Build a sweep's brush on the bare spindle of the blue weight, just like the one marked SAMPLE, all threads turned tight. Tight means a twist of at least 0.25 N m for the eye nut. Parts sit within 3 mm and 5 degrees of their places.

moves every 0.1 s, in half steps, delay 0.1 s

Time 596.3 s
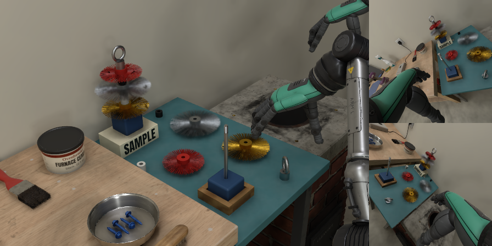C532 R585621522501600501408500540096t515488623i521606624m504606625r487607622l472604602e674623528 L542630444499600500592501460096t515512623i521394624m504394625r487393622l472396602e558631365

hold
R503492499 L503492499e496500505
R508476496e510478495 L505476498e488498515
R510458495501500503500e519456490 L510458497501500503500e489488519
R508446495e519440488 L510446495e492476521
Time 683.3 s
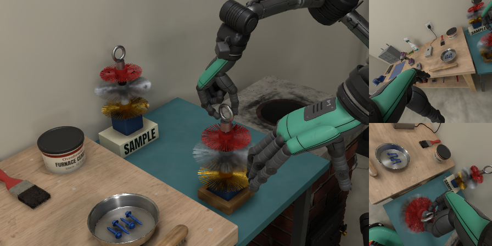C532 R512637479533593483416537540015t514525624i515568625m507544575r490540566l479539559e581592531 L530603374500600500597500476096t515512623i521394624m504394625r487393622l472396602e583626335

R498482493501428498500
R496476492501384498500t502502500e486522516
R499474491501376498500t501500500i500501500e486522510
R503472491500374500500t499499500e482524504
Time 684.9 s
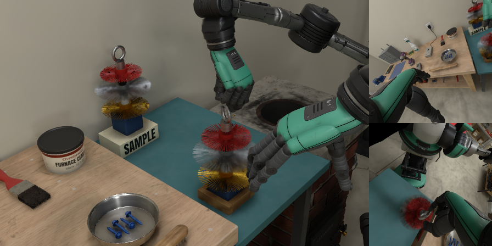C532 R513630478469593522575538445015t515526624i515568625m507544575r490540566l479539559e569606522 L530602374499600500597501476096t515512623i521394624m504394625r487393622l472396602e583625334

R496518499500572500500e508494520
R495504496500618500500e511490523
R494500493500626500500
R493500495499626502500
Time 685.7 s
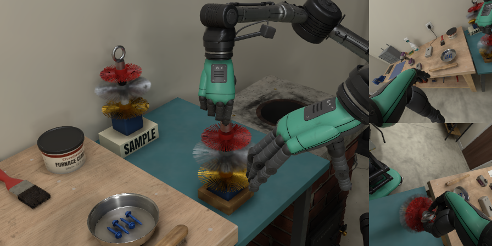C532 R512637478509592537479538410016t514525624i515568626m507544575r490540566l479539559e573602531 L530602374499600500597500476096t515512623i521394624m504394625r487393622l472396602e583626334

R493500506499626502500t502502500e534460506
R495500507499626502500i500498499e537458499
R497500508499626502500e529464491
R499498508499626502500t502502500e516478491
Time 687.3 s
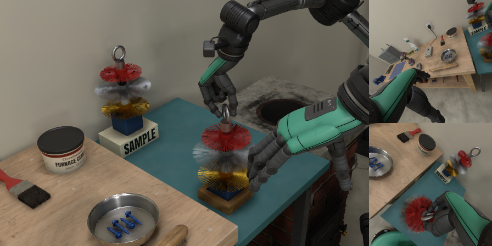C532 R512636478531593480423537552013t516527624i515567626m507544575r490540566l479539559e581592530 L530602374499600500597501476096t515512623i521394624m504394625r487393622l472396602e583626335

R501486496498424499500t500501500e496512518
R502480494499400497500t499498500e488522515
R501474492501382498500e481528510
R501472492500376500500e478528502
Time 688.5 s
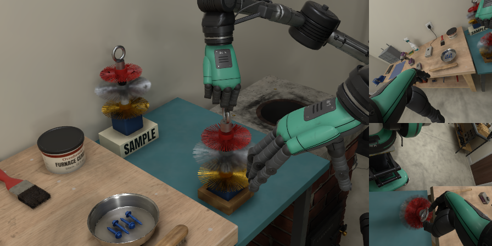C532 R512628478491593537523538410015t516526624i515568626m507544575r490540566l479539559e570605526 L530603374499600500597500476096t515512623i521394624m504394625r487393622l472396602e583626334

R507520505501374498500e494504476
R504546506501374498500i500501500e498500493
R502552505501428498500e502504511
R499532502500524500500e503502520
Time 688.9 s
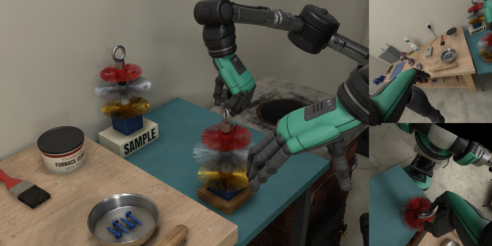C532 R513634478466593517583538459014t516526624i515567625m507544575r490540566l479539559e568606522 L530603374499600500597501476096t515512623i521394624m504394625r487393622l472396602e583626335

R495510496500596500500e508494520
R495500496499622502500e510488525
R495500496499626502500
R492500497499626502500
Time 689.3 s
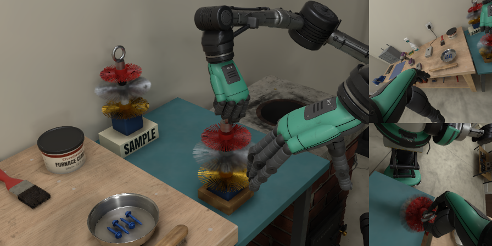C532 R513637478483593534542538418015t515525624i515568625m507544575r490540566l479539559e570606526 L530602374499600500597501476096t515512623i521394624m504394625r487393622l472396602e583625334

R492498499497626501500
R493500502499626502500e528472527
R494498504499626502500t501501501
R493498506499626502500i499499501e534460512
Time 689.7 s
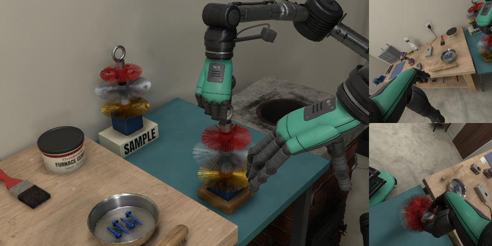C532 R512637478516592535462538416016t514525624i515569625m507544575r490540566l479539559e574602532 L530603374499600500597500476096t515512623i521394624m504394625r487393622l472396602e583626334

R495500507499626502500e533458504
R497500508499626502500t501502500i499498500e532458495
R498500510499624502500e528460487
R501500509499624502500e517474487
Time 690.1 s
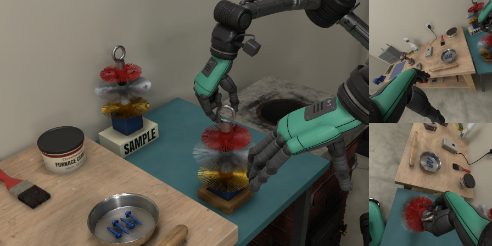C532 R512637478537593509410538477016t514525625i515569626m507544575r490540566l479539559e580594533 L530603374499600500597501476096t515512623i521394624m504394625r487393622l472396602e583626334

R504498508500626500500t501502499e499496491
R504500508500626500500i500498499e486510491
R502496505502572501500t501500499i500497499e487512495
R501488498502478501500t501500500
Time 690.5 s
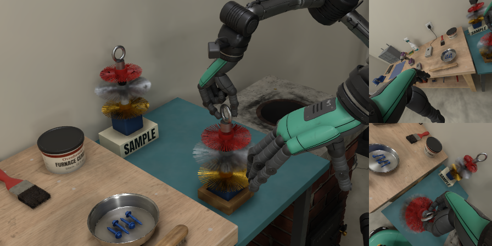C532 R512637479531593478424538553015t515526624i515568625m507544575r490540566l479539559e581592531 L530603374499600500597500476096t515512623i521394624m504394625r487393622l472396602e583626334

R498478493501406498500
R499474491499378497500e486524514
R499472491500374500500t499500500i500501500e485524507
R501472492500374500500e482526502
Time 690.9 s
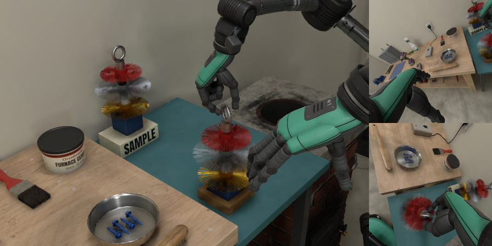C532 R512633478538592501408538498014t516526624i515566625m507544575r490540566l479539559e579596533 L530602374499600500597501476096t515512623i521394624m504394625r487393622l472396602e583626335

R503478492500374500500e477528494
R505484493498374499500e477526487
R508494495501374498500e478522479
R508496496501374498500e480520473
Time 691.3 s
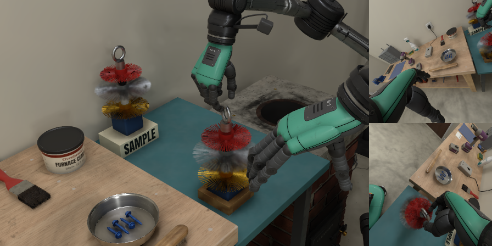C532 R512629478523593530444537426014t515526624i515567625m507544575r490540566l479539559e574601532 L530602374499600500597501476096t515512623i521394624m504394625r487393622l472396602e583626335

R508498496500374500500
R507500498500376500500
R508500501500376500500e485514467
R507502505501374498500e490502462
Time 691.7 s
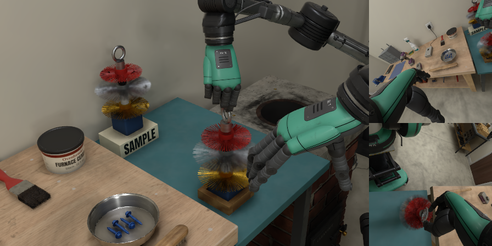C532 R512628478491593536522538410014t515526624i515568625m507544575r490540566l479539559e570606526 L530603374499600500597500476096t515512623i521394624m504394625r487393622l472396602e583626334

R506516507501374498500e496500475
R506544507501374498500e500502496
R504552506501402498500e504500508
R500532504500450500500
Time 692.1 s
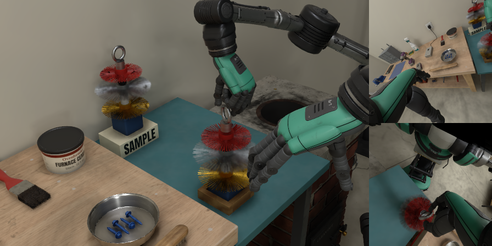C532 R513634478466593516584537460014t515526624i515568625m507544575r490540566l479539559e568606522 L531602374499600500597501476096t515512623i521394624m504394625r487393622l472396602e583625334

R499508502500486500500
hold
hold
R501500498500526500500
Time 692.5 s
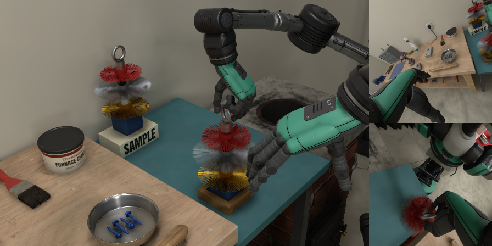C532 R513636478465593512588537471014t515526624i515568625m507544575r490540566l479539559e569606523 L530602374499600500597501476096t515512623i521394624m504394625r487393622l472396602e583626335

R498502499500550500500
R498502499500562500500
R498502499500566500500e509494516
R497500497499588502500
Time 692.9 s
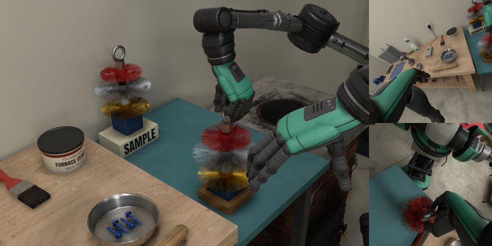C532 R513637478471593523574537443014t514526624i515568625m507544575r490540566l479539559e569607524 L530602374499600500597500476096t515512623i521394624m504394625r487393622l472396602e583626335

R494500498499610502500t501500500e516480525
R492500499499622502500t502500500
R492500499499624502500
R493500502499626502500e526472527
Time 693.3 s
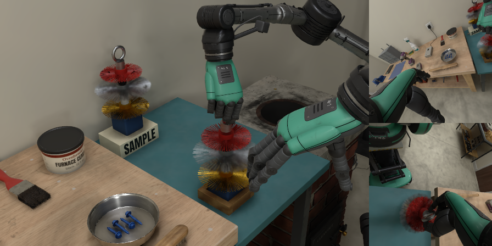C532 R512637478495593537513538408015t514526624i515568625m507544575r490540566l479539559e572603528 L530603374499600500597501476096t515512623i521394624m504394625r487393622l472396602e583626334

R494500504499626502500
R494500504499626502500e536458513
R493500506499626502500
R495500507499626502500i500499501e535456492
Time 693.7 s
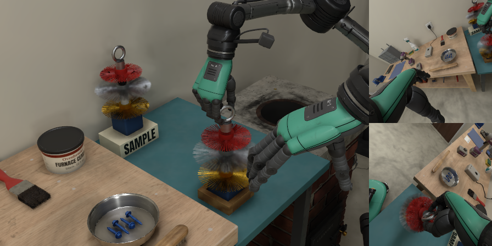C532 R512637478526593527436538433015t515525624i515568625m507544575r490540566l479539559e578597533 L530602374499600500597501476096t515512623i521394624m504394625r487393622l472396602e583626334

R497500509499626502500e527468491
R499500508500626500500e514482492
R501498509500626500500e500498496
R504500508502624501500e489508494
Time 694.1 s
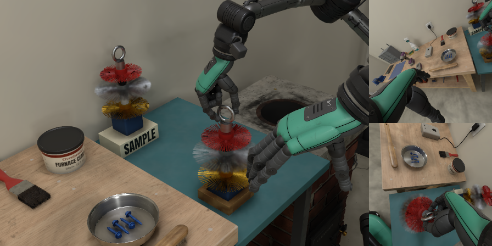C532 R512637478538593496408538508015t515525624i515568626m507544575r490540566l479539559e583591531 L530602374499600500597501476096t515512623i521394624m504394625r487393622l472396602e583626335

R504500506502608501500i499498499e486512491
R500490500500526500500
R500484496500436500500
R500474494500386500500t499500500i500499499
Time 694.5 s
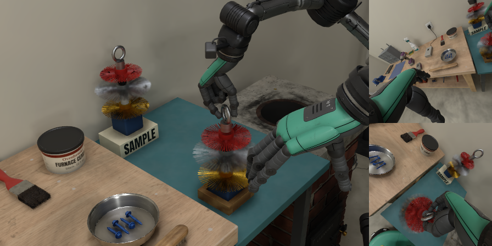C532 R512636478533593481420538546015t515526624i515567626m507544575r490540566l479539559e581593531 L530603374500600500597500476096t515512623i521394624m504394625r487393622l472396602e583626335

R500474494500376500500i500501500
R501474492501374498500e481528506
R502476490501374498500e479526494
R505480491500374500500e478524490
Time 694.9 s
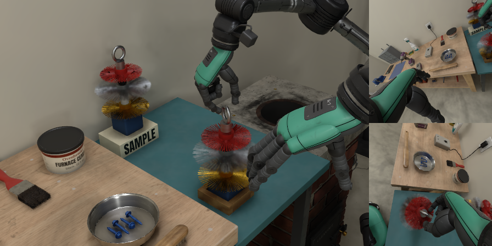C532 R512631478535592514413538468015t515526624i515568625m507544575r490540566l479539559e577599534 L530602374499600500597501476096t515512623i521394624m504394625r487393622l472396602e583626335

R506488496498376499500e480520484
R507494498501376498500e479518475
R507498498501374498500
R507498498501374498500e480520467
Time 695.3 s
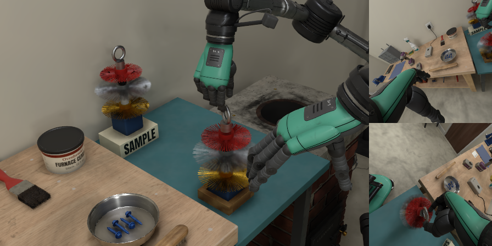C532 R512628478512592536471538412015t515526624i515568625m507544575r490540566l479539559e573603531 L530602374499600500597500476096t515512623i521394624m504394625r487393622l472396602e583626335

R508500501500374500500
R508500503500374500500
R507508505501374498500e491504467
R504532506501376498500e500494483
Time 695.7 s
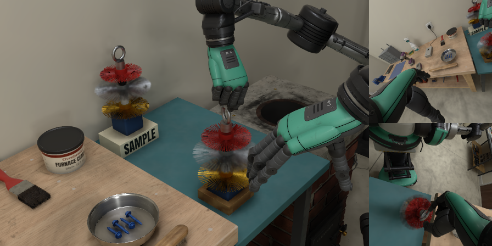C532 R513629478479593531551537422015t515526624i515568626m507544575r490540566l479539559e569607524 L530602374499600500597501476096t515512623i521394624m504394625r487393622l472396602e583626334

R504552508501392498500e497506503
R501546503500474500500
R497522497500564500500
R495504496500614500500e510496525
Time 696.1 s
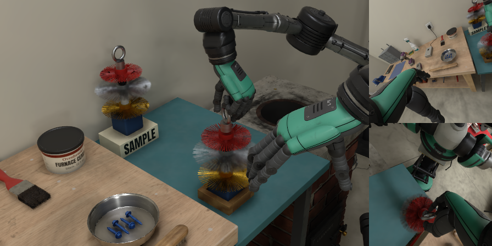C532 R513636478467593517582538457015t515526624i515568626m507544575r490540566l479539559e568608524 L530602374499600500597501476096t515512623i521394624m504394625r487393622l472396602e583626335

R495500496500624500500
R492500497499626502500t501501500e520480533
R492500497499626502500e524476532
R493498502499626502500e527474531
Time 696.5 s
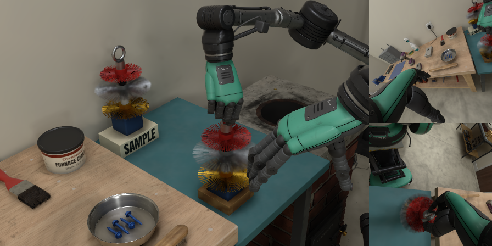C532 R512637478495593538513538408016t514525624i515568626m507544575r490540566l479539559e570606529 L530602374499600500597501476096t515512623i521394624m504394625r487393622l472396602e583626334

R492500504499626502500i500499500
R492500504499626502500e532464518
R493500506499626502500t501501500
R497498508499626502500e533458502
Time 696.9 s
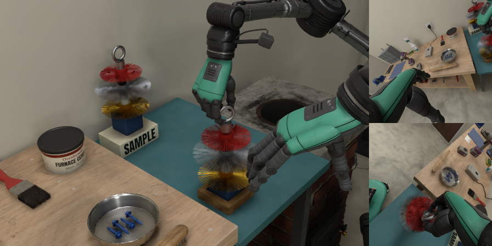C532 R512637478526592527436538433015t515525624i515568626m507544575r490540566l479539559e576600534 L530602374499600500597501476096t515512623i521394624m504394625r487393622l472396602e583626334

R497500508501626503500t501501500e531458490
R499500508501626503500e527460480
R501500509499626502500t501500500e512480485
R503500510500626500500i499499499e495502492
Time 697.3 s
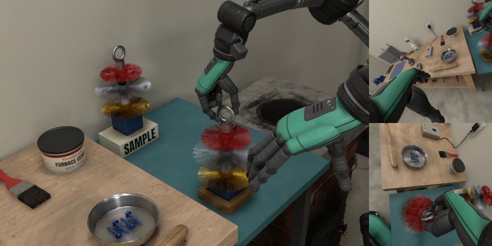C532 R512637478537593497408537508015t515526624i515568626m507544575r490540566l479539559e582592532 L530603374499600500597500476096t515512623i521394624m504394625r487393622l472396602e583626334

R502500507500616500500e487508489
R502500505500576500500t499500500
hold
R502498501500506500500t500501500
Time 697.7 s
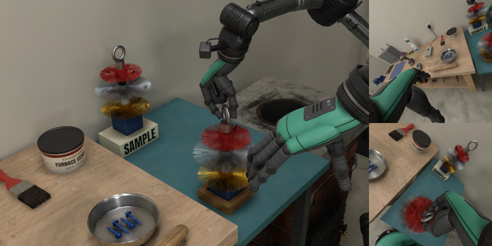C532 R512637479527593474432538563015t515525625i515567625m507544575r490540566l479539559e581592531 L530603374499600500597500476096t515512623i521394624m504394625r487393622l472396602e583625334

hold
hold
R501490496500450500500
R500482494501400498500i500500501
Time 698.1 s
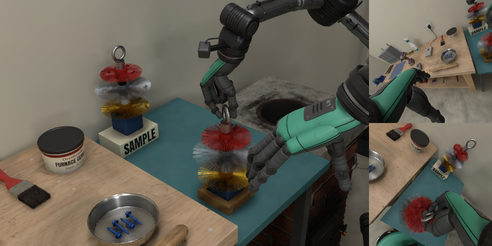C532 R512637479528593475431538562015t515526625i515568625m507544575r490540566l479539559e581592530 L530603374499600500597500476096t515512623i521394624m504394625r487393622l472396602e583626334

R498476493501376498500e489524519
R498474493500374500500e487522512
R501472492500374500500e483526506
R503474492500374500500e479528499
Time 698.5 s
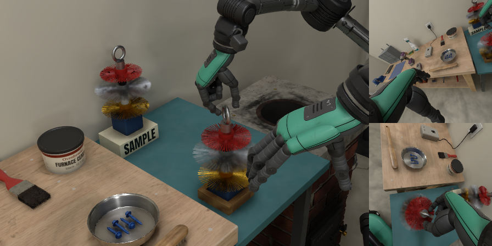C532 R512632478537593505408538487015t515526625i515568626m507544575r490540566l479539559e579597534 L530602374499600500597500476096t515512623i521394624m504394625r487393622l472396602e583626334

R505482493500376500500e474526488
R506488496500376500500e477528487
R508494496501374498500e475524476
R508498496501374498500
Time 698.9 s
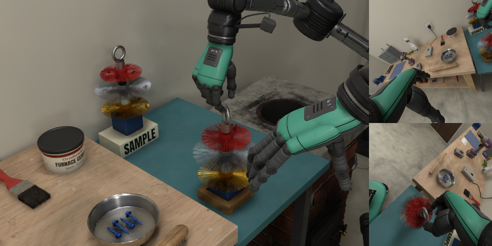C532 R513629478519593532452538421015t515526625i515568626m507544575r490540566l479539559e574602532 L530602374499600500597501476096t515512623i521394624m504394625r487393622l472396602e583626334

R507498498501374498500
R508500503501374498500e481518465
R507502505501374498500i500499499e489510466
R507506505501376498500e498496470
